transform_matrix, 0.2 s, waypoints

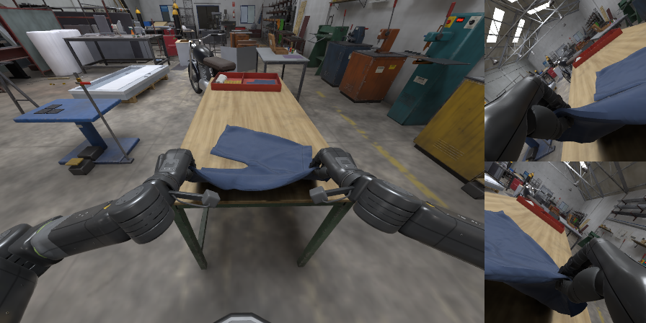R 516 -225 932, 57 4 -82, 82 1 57, 0, tips 15 39 125, 22 51 126, 4 49 125, -13 47 122, -28 49 109. L 500 144 943, 57 3 -82, -82 -1 -57, 0, tips 15 -43 124, 22 -53 126, 3 -49 125, -12 -47 121, -28 -49 109. Base. Camera 163 -2 1274, 75 -1 -66, -1 -100 0
right matrix: -0.028 0.822 0.568 0.516 0.999 0.009 0.036 -0.225 0.024 0.569 -0.822 0.932; gripper: 0.000; thumb: 0.015 0.039 0.125; index: 0.022 0.051 0.126; middle: 0.004 0.049 0.125; ring: -0.013 0.047 0.122; little: -0.028 0.049 0.109
left matrix: 0.028 -0.820 0.571 0.500 -0.999 -0.014 0.029 0.144 -0.016 -0.572 -0.820 0.943; gripper: 0.000; thumb: 0.015 -0.043 0.124; index: 0.022 -0.053 0.126; middle: 0.003 -0.049 0.125; ring: -0.012 -0.047 0.121; little: -0.028 -0.049 0.109
base: 0.000 0.000 0.000

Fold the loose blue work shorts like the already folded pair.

right matrix: -0.033 0.894 0.447 0.520 0.999 0.012 0.050 -0.225 0.039 0.448 -0.893 0.945; thumb: 0.022 0.082 0.098; index: 0.018 0.024 0.112; middle: 0.005 0.037 0.118; ring: -0.013 0.048 0.122
left matrix: 0.034 -0.892 0.450 0.504 -0.999 -0.016 0.043 0.144 -0.031 -0.451 -0.892 0.961; thumb: 0.021 -0.083 0.099; index: 0.018 -0.025 0.113; middle: 0.005 -0.037 0.118; ring: -0.012 -0.047 0.122
